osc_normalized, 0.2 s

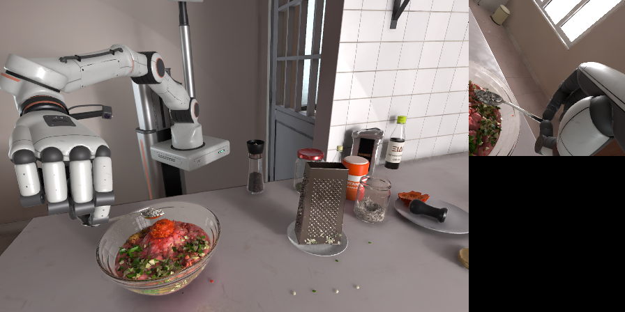R 598 -664 182, 28 -21 -94, 96 -3 29, 0, tips 25 55 155, 27 77 157, 9 62 98, -14 58 87, -30 57 79. Camera 964 -768 408, -58 73 -35, 79 61 -3

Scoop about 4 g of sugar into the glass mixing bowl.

[0.017, 0.006, 0.081, -0.193, -0.013, 0.090, 1.00, 0.000, 0.000, 0.000, 0.000, 0.000, 0.000, 0.000, 0.000, 0.000, 0.000, 0.000, 0.000, 0.000, 0.000, 0.000]
